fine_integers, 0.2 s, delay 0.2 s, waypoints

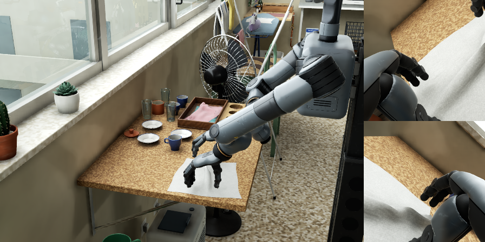R 433 190 32, 30 4 -95, 95 7 30, 69, tips 16 4 124, 27 89 125, 6 90 124, -16 90 121. L 394 371 34, 2 -3 -100, -100 3 -2, 68, tips 17 -4 123, 27 -89 125, 6 -89 125, -16 -89 121. Base. Camera 91 1618 794, 27 -88 -39, -96 -29 0
43254,19048,3208,19851,21507,3457,6911,1649,401,12364,2744,8923,12457,560,9002,12416,-1643,8981,12117,39422,37088,3385,21745,-22509,586,6838,1704,-426,12349,2741,-8898,12501,560,-8931,12483,-1635,-8895,12129,0,0,0

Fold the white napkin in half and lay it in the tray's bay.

43254,19048,2608,19864,21505,3471,6936,1642,456,12306,2757,8951,12471,560,9033,12419,-1687,8988,12116,39428,37054,3386,21764,-22601,670,6749,1711,-510,12365,2756,-8855,12456,560,-8914,12469,-1618,-8846,12124,0,-2,5
